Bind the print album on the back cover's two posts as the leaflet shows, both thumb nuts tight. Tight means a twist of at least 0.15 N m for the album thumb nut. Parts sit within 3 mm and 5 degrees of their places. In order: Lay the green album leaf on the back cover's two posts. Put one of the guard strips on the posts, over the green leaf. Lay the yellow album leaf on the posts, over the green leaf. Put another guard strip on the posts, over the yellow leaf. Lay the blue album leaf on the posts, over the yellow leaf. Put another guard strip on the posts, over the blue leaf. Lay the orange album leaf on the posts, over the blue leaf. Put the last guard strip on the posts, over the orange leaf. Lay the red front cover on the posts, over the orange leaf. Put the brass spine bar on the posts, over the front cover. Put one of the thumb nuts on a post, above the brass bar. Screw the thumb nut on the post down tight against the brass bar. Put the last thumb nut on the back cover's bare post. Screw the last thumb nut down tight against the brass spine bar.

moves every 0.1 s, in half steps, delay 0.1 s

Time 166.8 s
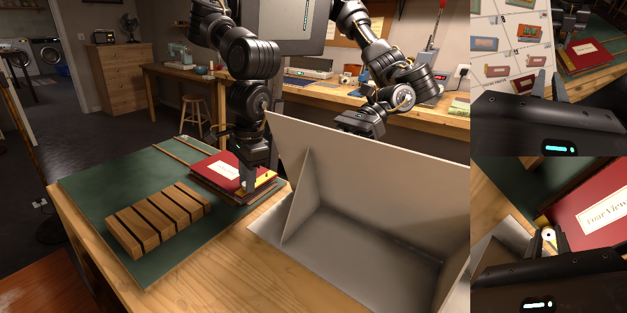C529 R508593375500600499468501595025e483504427 L555572384420548464467515593015e627538467

R500502500500620498500
R500502500500620498500e498498500
R500502500500620498500
R500502500500620498500e496498500
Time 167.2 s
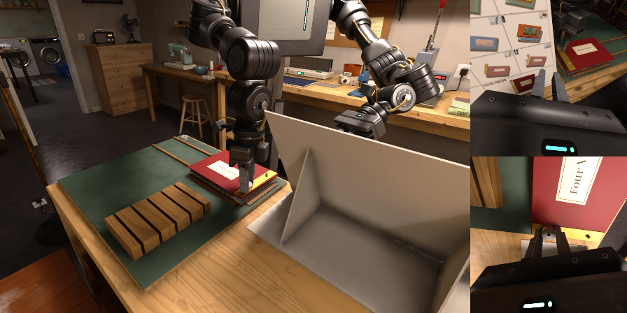C529 R508593375500600499547501588025e483504428 L555572384420548464467515593015e627538467

R500502500500620498500
R500502500500620498500e498496500
R500502500500620496500
R500502500500620496500
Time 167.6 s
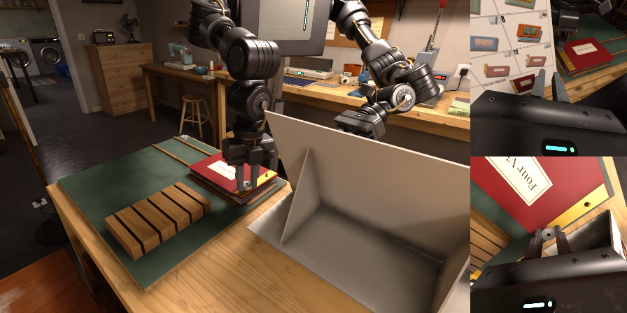C529 R508593375500600499597500526025e483505427 L555572384420548464467515593015e627538467

R500502500502614496500
R500502500502576498500
hold
hold
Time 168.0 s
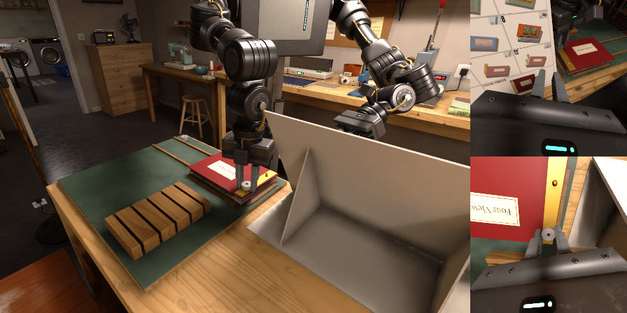C529 R508593375500600499590499456025e484507428 L555572384420548464467515593015e627538467

hold
R500502500500454500510e494488500
R500502500498410500507
R498500500498382500500
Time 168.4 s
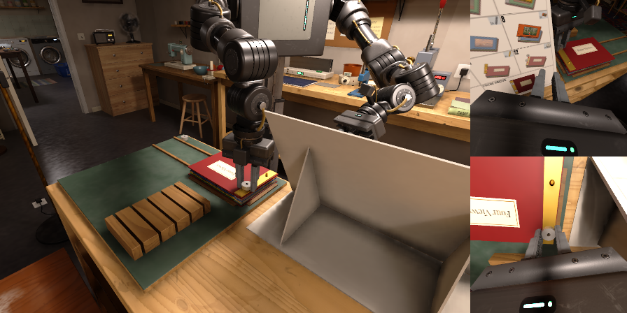C529 R508593375501600499592499461030e484506428 L554572384420548464467515593015e627538467

R498498500500380502500
R500498500500380502500
R502498500500380502500
R502500500500380502500
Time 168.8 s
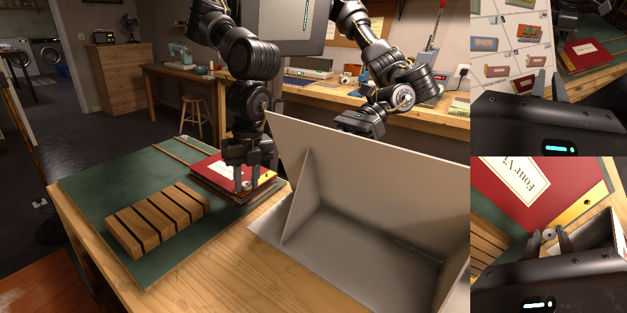C529 R508593375501600499592500540032e483503427 L554572384420548464467515593015e627538467

R502498500498380500500e496472496
R500500500498380500500
R498498502498380502500
R500500502500380502500
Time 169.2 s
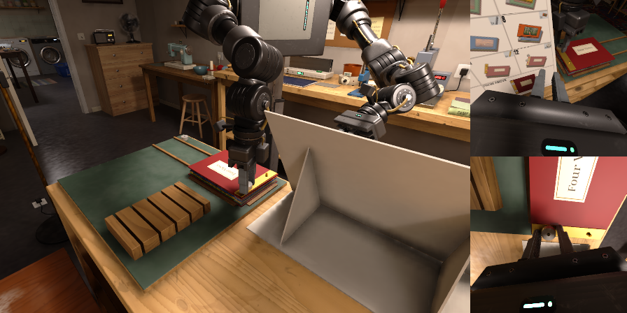C529 R508593375501600499533501594032e483498427 L555572383420548464467515593015e627538467

R500498500500380502500e502498500
R500500500500380502500
R498502500498380500500e494502498
R498500500498380500500e496500498
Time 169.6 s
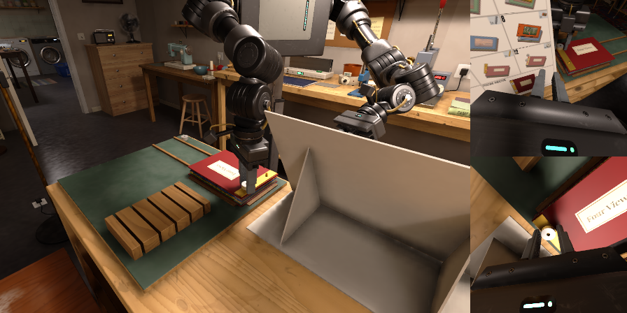C529 R508593375501600499463501593032e483496427 L555572384420548464467515593015e627538467

R498500502498382502500e496504498
R500500500498380502500
R502500500500380502500e504500500
R502498500500380502500e502504500
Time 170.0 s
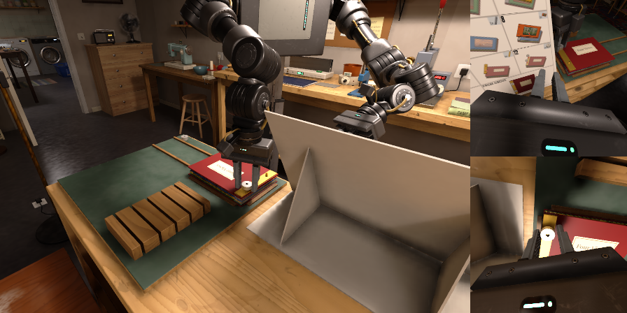C529 R508594375501600499404501527032e483496427 L554572384420548464467515593015e627538467

R500500500500396502483
R498500500500472500500
R500500500500556498500
R500500500500608498500
